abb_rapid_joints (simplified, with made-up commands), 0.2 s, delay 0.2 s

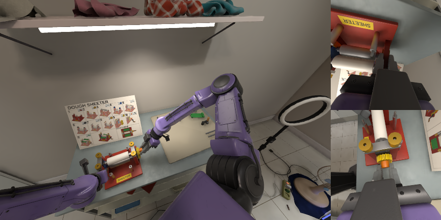R joints 128 54 18 119 -29 -17 -65, 447 -185 103, 21 59 -78, 94 -34 0, 21. L joints 122 7 32 118 29 40 112, 484 46 90, 54 -19 -82, 34 94 0, 16. Torso joints 795. Base. Head -42 42. Camera 111 -57 718, 55 -50 -67, -67 -74 0
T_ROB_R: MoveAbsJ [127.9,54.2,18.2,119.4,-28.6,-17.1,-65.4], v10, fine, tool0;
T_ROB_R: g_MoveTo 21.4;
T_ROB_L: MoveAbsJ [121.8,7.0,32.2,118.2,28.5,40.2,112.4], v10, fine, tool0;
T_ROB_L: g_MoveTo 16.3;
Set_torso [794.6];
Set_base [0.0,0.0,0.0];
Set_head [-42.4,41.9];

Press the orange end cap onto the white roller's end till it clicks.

T_ROB_R: MoveAbsJ [127.9,54.0,18.2,119.5,-28.6,-16.8,-65.3], v10, fine, tool0;
T_ROB_R: g_MoveTo 32.4;
T_ROB_L: MoveAbsJ [122.1,6.7,32.3,118.4,28.7,40.4,112.4], v10, fine, tool0;
T_ROB_L: g_MoveTo 0.2;
Set_head [-42.3,41.9];
